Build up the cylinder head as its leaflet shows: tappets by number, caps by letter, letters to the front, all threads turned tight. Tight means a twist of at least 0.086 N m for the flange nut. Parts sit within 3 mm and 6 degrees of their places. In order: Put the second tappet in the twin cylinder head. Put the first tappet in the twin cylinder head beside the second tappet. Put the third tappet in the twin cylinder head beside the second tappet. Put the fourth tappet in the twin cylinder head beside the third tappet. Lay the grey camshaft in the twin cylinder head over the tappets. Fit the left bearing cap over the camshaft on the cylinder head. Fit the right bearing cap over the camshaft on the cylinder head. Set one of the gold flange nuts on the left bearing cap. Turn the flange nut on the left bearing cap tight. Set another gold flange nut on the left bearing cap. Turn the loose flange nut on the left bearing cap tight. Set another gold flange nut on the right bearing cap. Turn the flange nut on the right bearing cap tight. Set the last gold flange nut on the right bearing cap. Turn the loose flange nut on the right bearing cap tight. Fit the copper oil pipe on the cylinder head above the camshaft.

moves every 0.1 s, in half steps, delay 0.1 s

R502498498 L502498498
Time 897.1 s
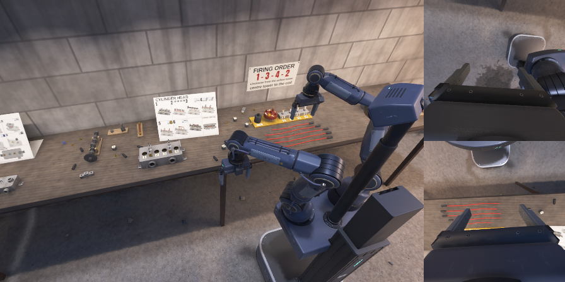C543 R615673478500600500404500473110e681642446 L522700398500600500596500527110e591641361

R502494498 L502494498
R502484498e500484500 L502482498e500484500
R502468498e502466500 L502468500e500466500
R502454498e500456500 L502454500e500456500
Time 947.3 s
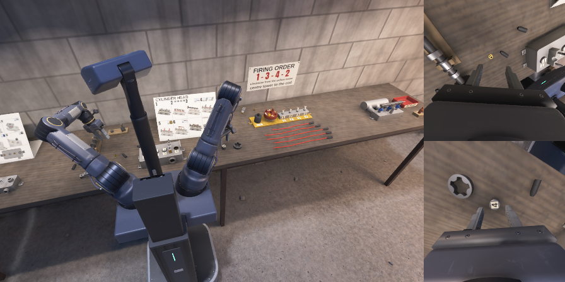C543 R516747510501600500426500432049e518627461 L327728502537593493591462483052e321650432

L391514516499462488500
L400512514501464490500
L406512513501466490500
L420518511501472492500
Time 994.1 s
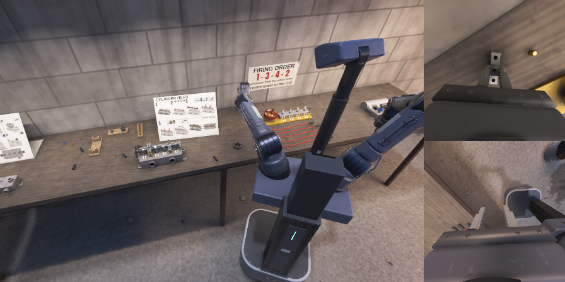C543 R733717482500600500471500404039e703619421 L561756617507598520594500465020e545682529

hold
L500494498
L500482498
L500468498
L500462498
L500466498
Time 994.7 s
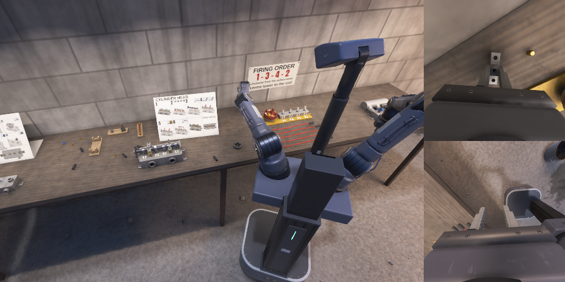C543 R733717482500600500471500404039e703619421 L561753617507598520594500465019e545681528

L498478498
hold
hold
hold
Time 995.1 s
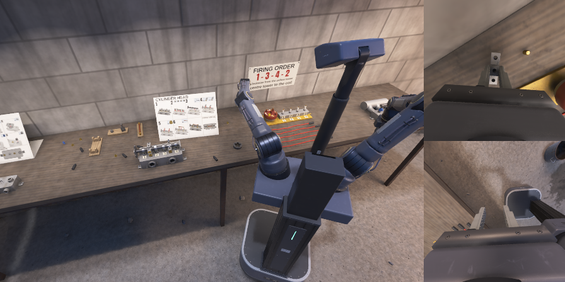C543 R733717482500600500471500404039e703619421 L560749617507598520594500465019e546679528

L500482496
L500462496e496490498
L497432490
L490416479500498500500
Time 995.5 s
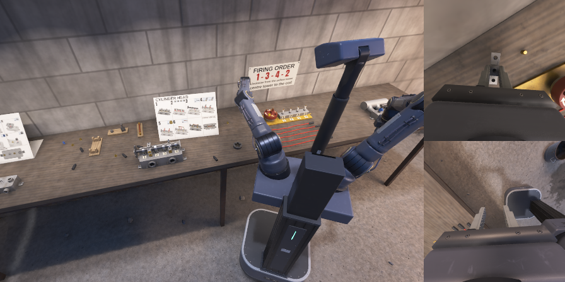C543 R733717482500600500471500404039e703618421 L561744616507598520594500465019e545677528

L479420453500492500500
L468440426498488498500
L457464402498486498500
L454486390500484500500
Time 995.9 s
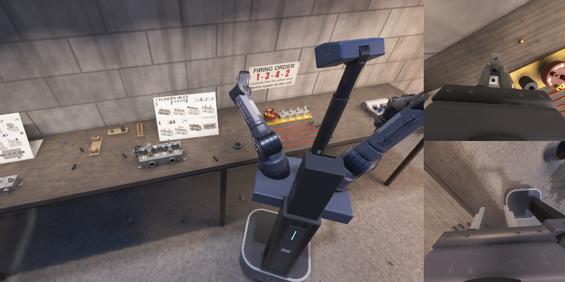C543 R733717482500600500471500404039e703618421 L555729605506598520596500471019e536662520

L453498384500482500500e442428411
L449500381498482500500
L446498379498482500500
L441496380498482500500
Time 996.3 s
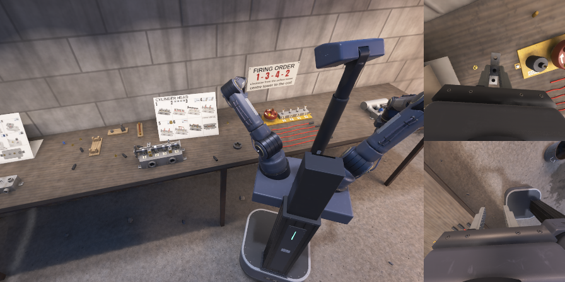C543 R733717482500600500471500404039e703619421 L544728581503598521599500483019e523645500

L433494387498482498500
L420492396498484498500
L406486408500488500500e498460417
L399484418500490500500e500468428
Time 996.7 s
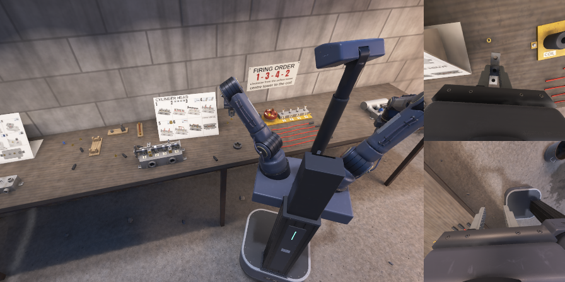C543 R733717482500600500471500404039e703619421 L529727558502598521600499496019e521632480

L392482423500492500500e505474438
L392482425500492500500e508478447
L394480427500492502500
L392480425498490502500
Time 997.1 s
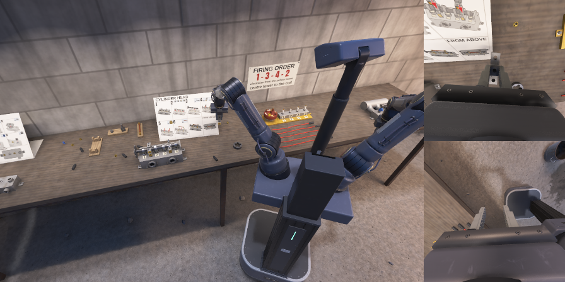C543 R733717482500600500471500404039e703619421 L506724543500598521600499502019e522626466

L394482425498490500500
L394482427500492500500
L394482425500492500500
L392482423500490500500
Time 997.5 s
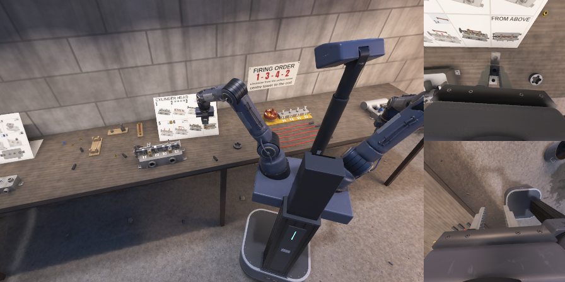C543 R733717482500600500471500404039e703619421 L483720527499598520600500509019e523624460

L394482425500490500500
L392482425500492502500e467520476
L394484427500492502500
L394482425500490500500
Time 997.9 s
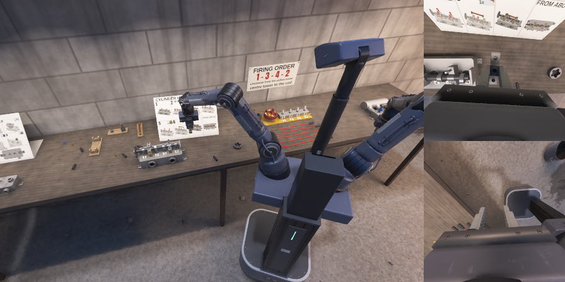C543 R732717482500600500471500404039e703619421 L460716512497598520599500515019e518627456

L396482427500492500500
L403484432500492500500
L420488442500492502500
L439492455500494502500
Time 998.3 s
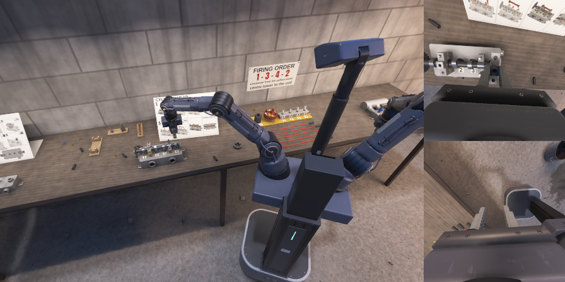C543 R732717482500600500471500404039e703619421 L438713497497598520598499521019e508635452

L463504474
L484514486
L495512495
hold
